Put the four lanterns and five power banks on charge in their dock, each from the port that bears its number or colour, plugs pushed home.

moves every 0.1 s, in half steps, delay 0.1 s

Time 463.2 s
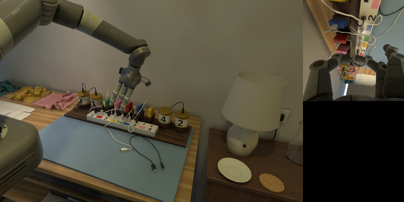C527 R471609475473593525466515407009t500481658i530595676m500513661r470594676e412502412

R581498445502500498500t500505497e545504498
R572508452502500498500e543506498
R558526462502500498500e538516501
R535540476502500498500e528526505
R514548492e515530507
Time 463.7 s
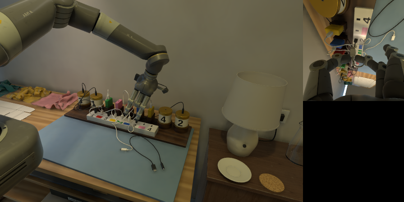C527 R490613462474592528466518408009t500481658i530595676m500513661r470594676e424504412

R502550500502502498500e506532509
R500552502
R500552500
R502550502
R502540502
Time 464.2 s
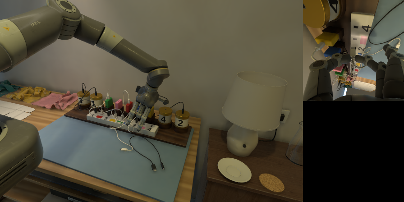C527 R491627462474592529466519408009t500481658i530595676m500513661r470594676e428513414

R500528500
R498514500
R500504500
R500500500
hold
hold
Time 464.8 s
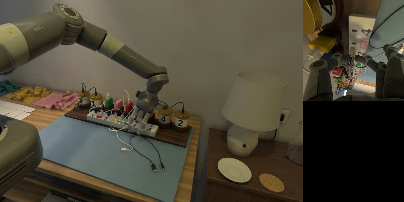C527 R491632463475592529466520408009t500481658i530595676m500513661r470594676e429517415

Rt500507496i500501499m500489494r500501500
Rt500508496m500487493
Ri500500499
Ri500499500r500499500
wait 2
R507504497503498505500
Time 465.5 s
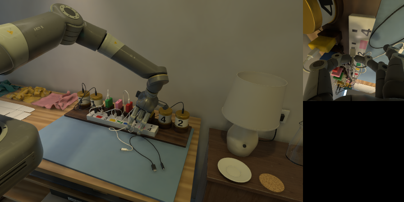C527 R491632463475592529466520408009t500481659i530594676m500513661r470594676e429517415

R515506495504498509500
R519508493504498511500t500509495m500486492
R515508495504498511500t500508495m500488493
R506506499503498507500
R498504502
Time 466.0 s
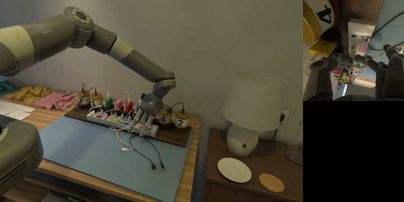C527 R494634461467589532466520408009t500481659i530594676m500513661r470594676e438519413

hold
hold
hold
hold
R500500500
R500502500
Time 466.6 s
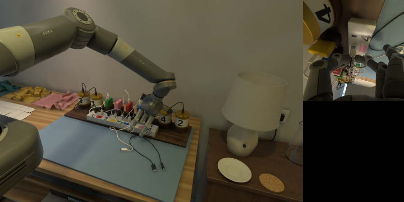C527 R494634462466589532466520408009t500481659i530594676m500513661r470594676e439520413

R498504500
R496504499
hold
R498502500
R498504498
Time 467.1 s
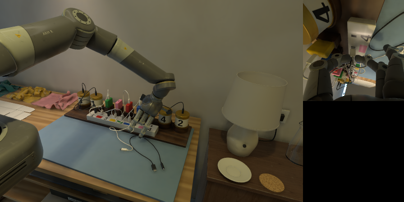C527 R493635462466589532466520408009t500481659i530594676m500513661r470594676e438520413

R498506498
Rt500510495m500485492
Rt500511494m500483490
Rt500513493m500481488
Rt500514492m500478486
R500504500497502493500t500516491m500475484
